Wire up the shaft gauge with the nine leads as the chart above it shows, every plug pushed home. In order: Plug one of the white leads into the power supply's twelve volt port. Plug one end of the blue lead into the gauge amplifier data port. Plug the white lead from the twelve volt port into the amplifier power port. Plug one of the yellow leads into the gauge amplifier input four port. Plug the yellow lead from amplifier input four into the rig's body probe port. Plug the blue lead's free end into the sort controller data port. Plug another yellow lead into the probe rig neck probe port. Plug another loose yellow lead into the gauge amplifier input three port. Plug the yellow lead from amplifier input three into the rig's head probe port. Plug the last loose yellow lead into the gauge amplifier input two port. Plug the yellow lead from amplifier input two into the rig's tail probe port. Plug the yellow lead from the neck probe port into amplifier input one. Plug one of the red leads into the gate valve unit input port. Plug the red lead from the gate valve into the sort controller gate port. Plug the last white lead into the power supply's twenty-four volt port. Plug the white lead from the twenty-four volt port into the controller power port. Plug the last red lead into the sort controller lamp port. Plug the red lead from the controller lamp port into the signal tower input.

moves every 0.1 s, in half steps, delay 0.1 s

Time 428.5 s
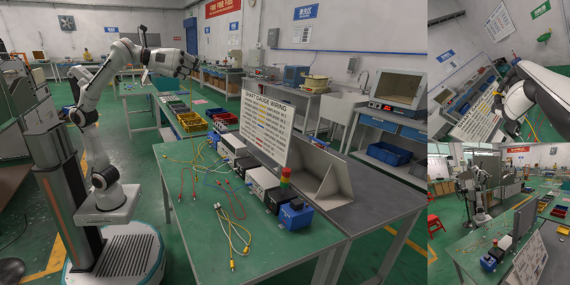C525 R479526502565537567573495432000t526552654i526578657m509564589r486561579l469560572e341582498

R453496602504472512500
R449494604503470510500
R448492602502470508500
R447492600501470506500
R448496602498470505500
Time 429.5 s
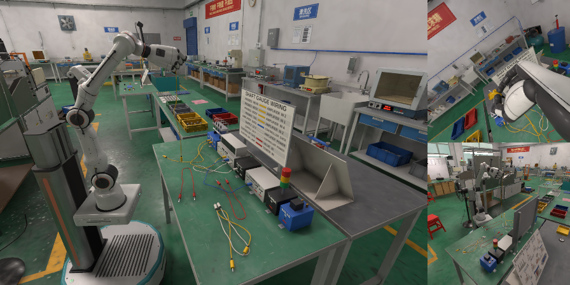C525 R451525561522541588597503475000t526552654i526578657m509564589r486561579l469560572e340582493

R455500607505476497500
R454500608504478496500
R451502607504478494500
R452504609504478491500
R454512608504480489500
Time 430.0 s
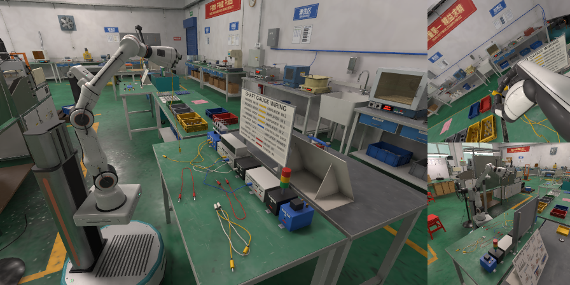C525 R437526591506539592600498494000t526552654i526578657m509564589r486561579l469560572e343582491

R456522605502484490500
R458544595498486496500
R463570579491488504500
R480592555486492507500
R500602527481498507500
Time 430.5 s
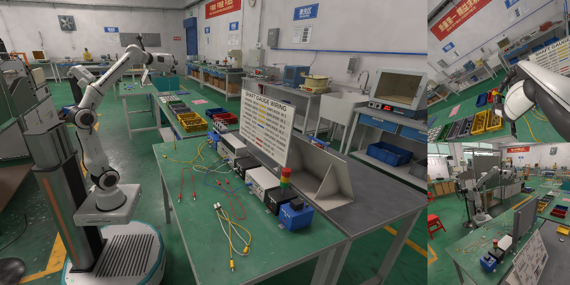C525 R427542614496545589600497505000t526552654i526578657m509564589r486561579l469560572e345582489

R514606497478504513500
R520610477476508519500
R519610466472510521500
R514606462472510521500
R518606460473514518500
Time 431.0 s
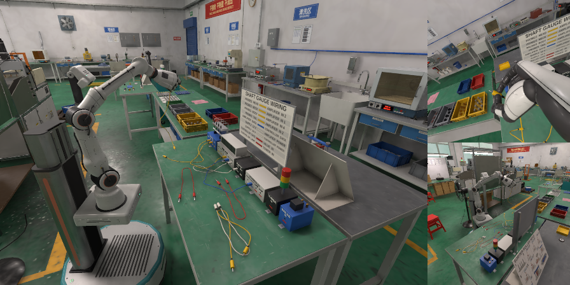C525 R431569610494560579599512498000t526552654i526578657m509564589r486561579l469560572e343582487

R524604459471518514500
R531600455472524512500
R537594448476530510500
R540592442478536509500
R541588439477538507500
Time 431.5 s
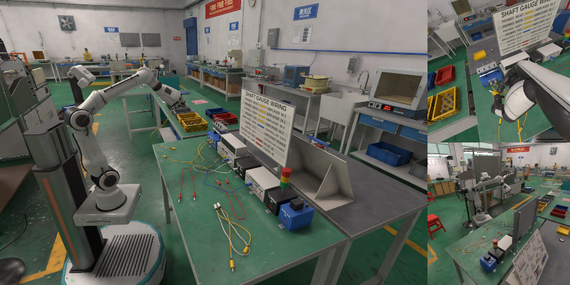C525 R439598596501575566594522474000t526552654i526578657m509564589r486561579l469560572e341582486

R539592440478536505500
R535596444479532504500
R539596453479520499500
R550594461479510495500
R559594461481504494500
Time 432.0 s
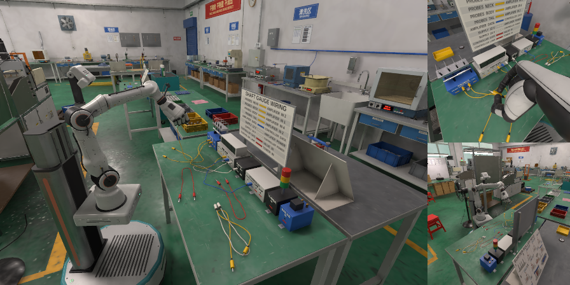C525 R452627580515587548583516446000t526552654i526578657m509564589r486561579l469560572e342582488

R564592459483502493500
R566584453485504492500
R569580450486508494500
R571578451486514498500
R572578457483518502500
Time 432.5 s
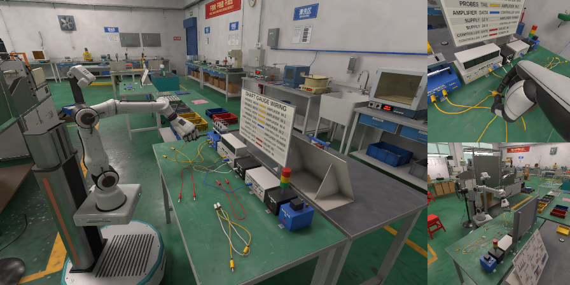C525 R470651566519592534580506440000t526552654i526578657m509564589r486561579l469560572e349581495

R567570469485516501500
R561560478487512502500
R549542487491508500500
R536528491493506499500
R518512496
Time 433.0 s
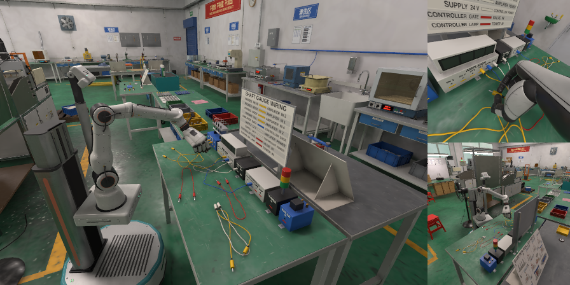C525 R484666560519595523574502433000t526552654i526578657m509564589r486561579l469560572e361582504

Rt501512494i502491496
Rt500508496i501495498
Rt500506497i501496499
hold
hold
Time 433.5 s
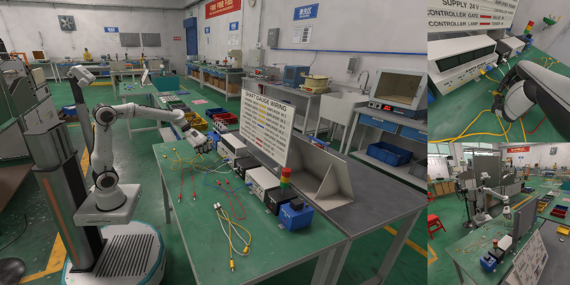C525 R485667560520595522574500432000t525551654i526579658m509564589r486561579l469560572e363583505

hold
R501496497
hold
hold
hold
R508504503496510496500
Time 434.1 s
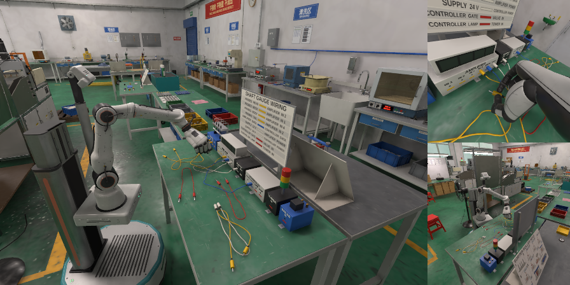C525 R486667560520595522574500432000t525551654i526579658m509564589r486561579l469560572e363583505

R520510508491520491500
R533518517486528489500t501507496i501494497
R541522520482536487500t501508496i501493496
R545526522479540486500t501509495i501492496
R545526522479538488500t501511494i501491495
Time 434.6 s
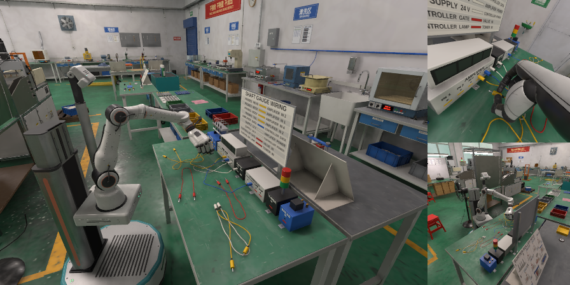C525 R494671563532595505555486418000t525551654i526579657m509564589r486561579l469560572e374587516

R539526521480532492500t502512494i502490495
R533524517485526492500t501513493i502489494
R527518513491516496500
R522514509
R513506503t502513493
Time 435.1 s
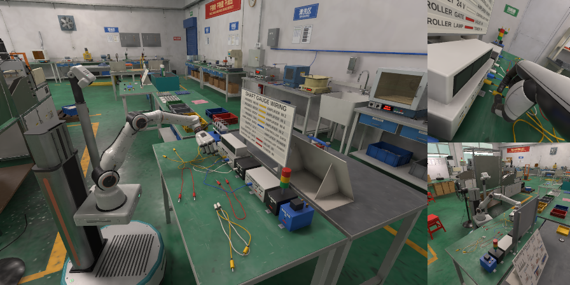C525 R504677567536592484533471410000t525552654i526579657m509564589r486561579l469560572e392604536

hold
Rt502511494i502491495
R497498499t501508496i501494497
Rt501506497i501496499
hold
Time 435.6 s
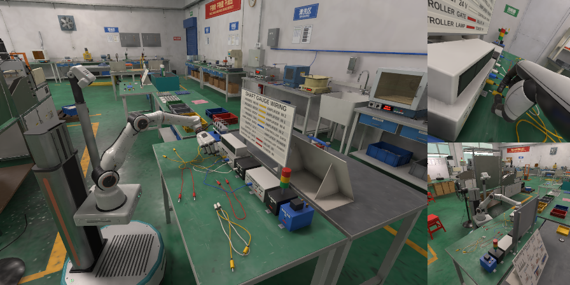C525 R505678567536592484533471410000t525551654i526579657m509564589r486561579l469560572e392604536

R504498500500498500500
R513498504498496501500i501495498
R519498506
R516496505
R513496503
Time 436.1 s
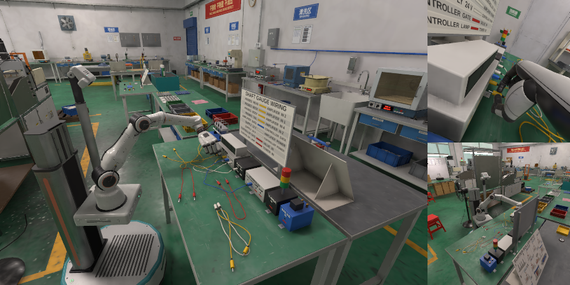C525 R508678568535592484535471411000t525551654i526579658m509564589r486561579l469560572e395606538

R508498503
R507498501
R505498502
hold
R500498500
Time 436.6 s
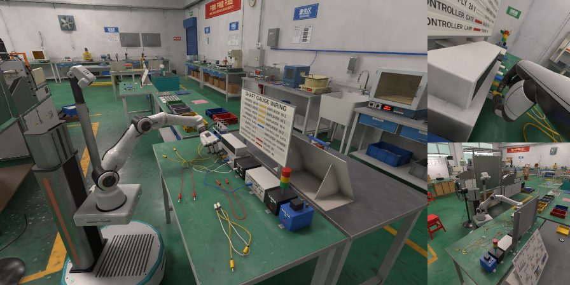C525 R511678569535592484535471411000t525552654i526579658m509564589r486561579l469560572e396608539

Ri500495497
hold
hold
hold
hold
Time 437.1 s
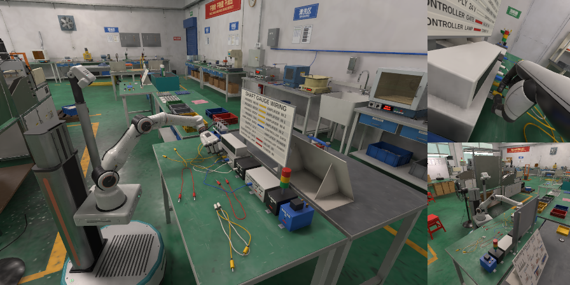C525 R511678569536592484535471411000t525552654i526579657m509564589r486561579l469560572e396608539

R501496497500498500500t501507496i501494497
R504496498498496501500
R504496500498496501500
R505498502498496501500t501508496i501493497
Rt502510496i502491496
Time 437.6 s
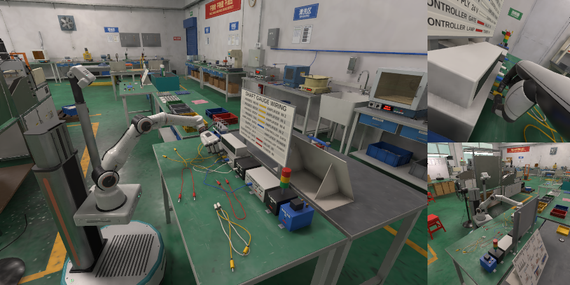C525 R511677569535592484537470412000t525552654i526579657m509564589r486561579l469560572e396608538

R504498503t502511495i502490495
R504498503t502513494i502489494
Rt502514493i502487494
Rt503515492i503486493
R503498501
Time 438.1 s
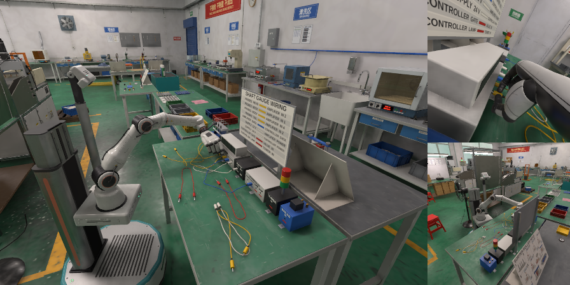C525 R512677570535592484538470413000t525552654i526579657m509564589r486561579l469560572e397609539

hold
R506498504
R507498505
R509498504
R509498504
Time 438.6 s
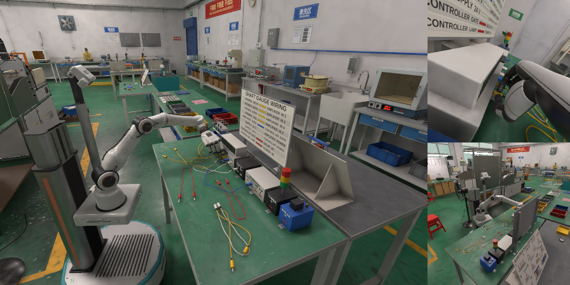C525 R513677570535592484538470412000t524552654i527579657m509564589r486561579l469560572e397610539

R510500506
R510500506
R510498506
hold
hold
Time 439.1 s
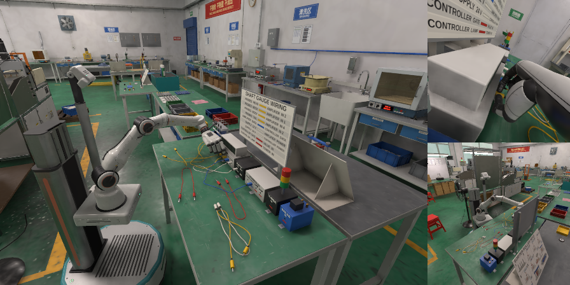C525 R514677571535592484538470412000t523552654i527579657m509564589r486561579l469560572e398611540

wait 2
R506498504t506516491i502484491
R507500505t506517491
R507500505
hold
R504498504
